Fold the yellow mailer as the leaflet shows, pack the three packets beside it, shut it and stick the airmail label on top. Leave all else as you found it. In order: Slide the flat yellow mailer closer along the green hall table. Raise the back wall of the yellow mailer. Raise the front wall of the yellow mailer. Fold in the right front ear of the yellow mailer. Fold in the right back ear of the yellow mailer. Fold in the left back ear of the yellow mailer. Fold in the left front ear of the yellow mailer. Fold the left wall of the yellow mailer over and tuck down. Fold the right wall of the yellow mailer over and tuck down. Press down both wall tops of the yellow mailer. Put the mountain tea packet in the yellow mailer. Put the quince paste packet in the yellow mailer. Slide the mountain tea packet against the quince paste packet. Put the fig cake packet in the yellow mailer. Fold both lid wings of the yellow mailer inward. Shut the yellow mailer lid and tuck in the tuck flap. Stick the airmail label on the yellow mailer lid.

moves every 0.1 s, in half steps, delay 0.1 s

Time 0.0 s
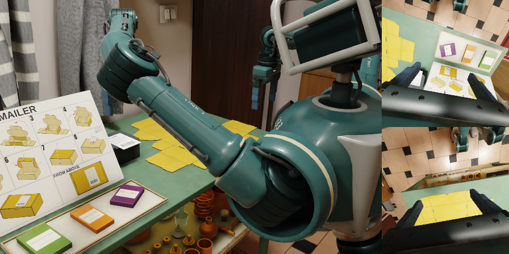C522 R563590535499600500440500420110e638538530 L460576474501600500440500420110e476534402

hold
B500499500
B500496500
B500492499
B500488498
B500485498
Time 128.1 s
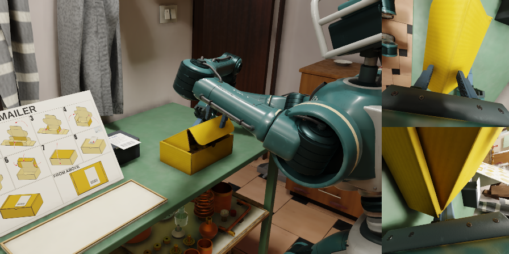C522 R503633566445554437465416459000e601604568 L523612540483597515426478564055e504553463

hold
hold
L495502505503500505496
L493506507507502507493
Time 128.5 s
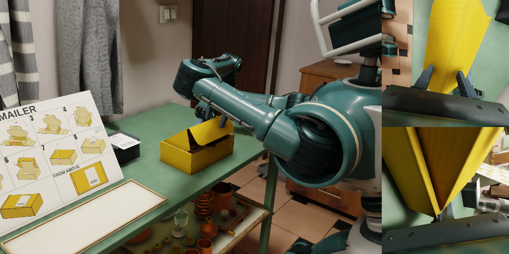C522 R503633566444554437465416459000e602604568 L522612540483597515427477564053e504553463

L493508507510502510500
L493508507512502512500e499490494
L493508505512502514500
L495508503512500514496
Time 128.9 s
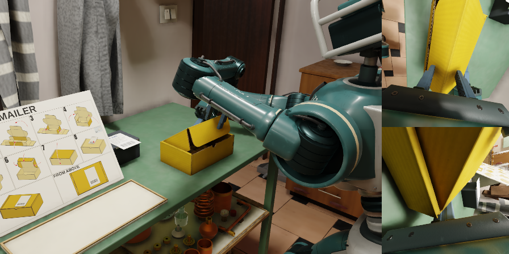C522 R503633566444554437465416459000e602604568 L521613541476595522430467563048e504552462

L495508503512500512500
L498510502512500512500
L500512500512500512500
L500516498510500510500
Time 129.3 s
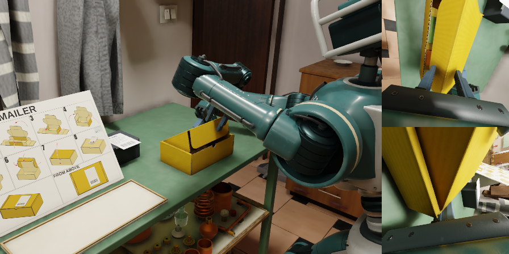C522 R503633566444554437465416459000e602604568 L522614541467590529434456561044e504550461

L501520496510498510500
L503520496510498512503
L503520496510500512500
L505520497508500510511
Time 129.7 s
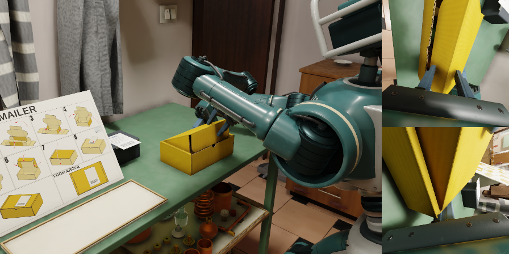C522 R503633566444554437465416459000e602604568 L522619540459584536438445556048e504551462

L507516493502500502500e502500502
L510510492495500495511e500498498
L512508488492500490500e498500498
L512506488490500488511
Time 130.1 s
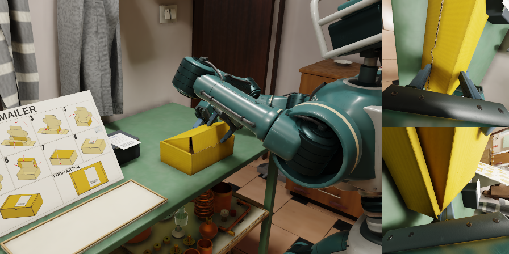C522 R503633566445554437465416459000e602604568 L524621539460584536437447557068e504551462

L512506490492500490500
L507504493493500493500
L507504495
L505504497
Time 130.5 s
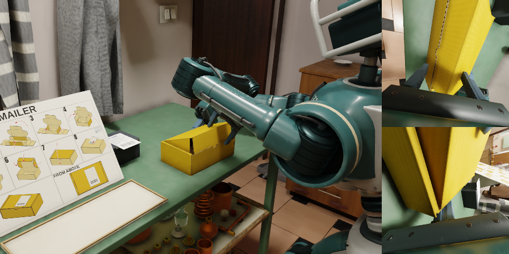C522 R503633565445554437465416459000e602604568 L526621537465588531434453559077e504551461

L507510495492500490500
L509516494485500481500
L507522495483500479500
L507528495483502481500
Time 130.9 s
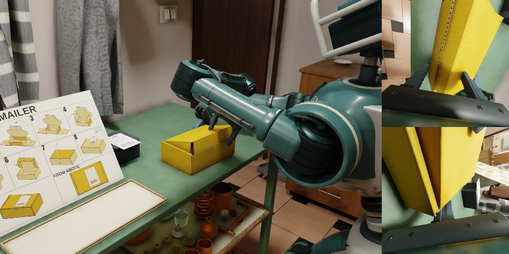C522 R503633565445554437465416459000e602604568 L527624536474594523430465562076e503554462

L505530497485500483500
L502530498488500488500
L502522498493500493500
R500500502 L500510500497500495500
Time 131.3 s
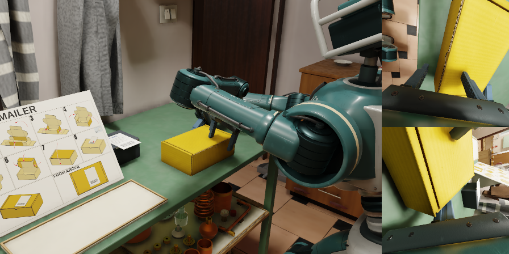C522 R503633565445554437465416459000e602604568 L528629535483597515428477565076e502558463

R497500508 L500494500
R495500517500500500510 L500478500
R504494533503502496507 L500458500e503472492
R518480548510504490510 L500450500
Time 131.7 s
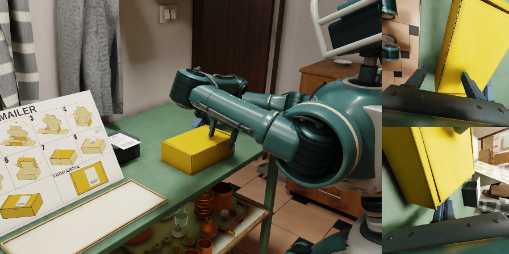C522 R503633568445554437464416459004e600603568 L528626535484598515427479565076e502558463

R541450558527502476500 L502468500
R559424557543500465511 L500490500
R566432538550500456500
R568454518553500453508
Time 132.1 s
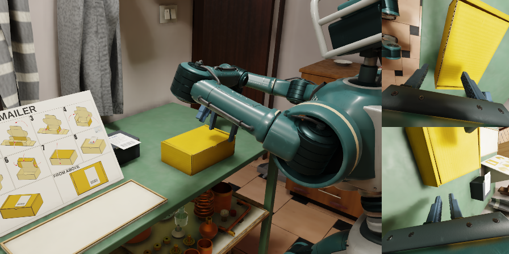C522 R513620580457578454448437442018e603592573 L528620535484598515427478565076e503554462

R571468502555498451500e510434514
R572474492553498451507
R561482490543500461500
R543490489531500473500
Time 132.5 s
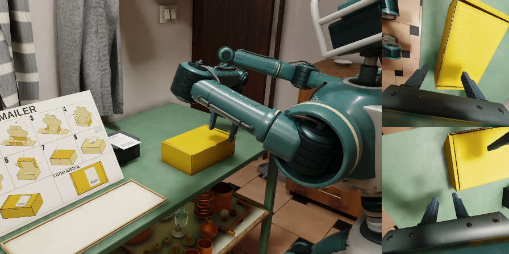C522 R528613580490599490434486426033e606578577 L528620535484598515427479565076e503554462

R523496494515500484500
hold
hold
R498500498500498500500
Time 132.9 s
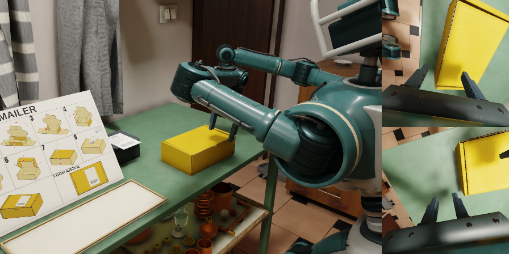C522 R532612579499600500433499426033e606575577 L528621535484598515427479565076e503554462

L494498499502500502490
L470490489512502512500
L435480474526506523482
R500500500 L397470462542510536500
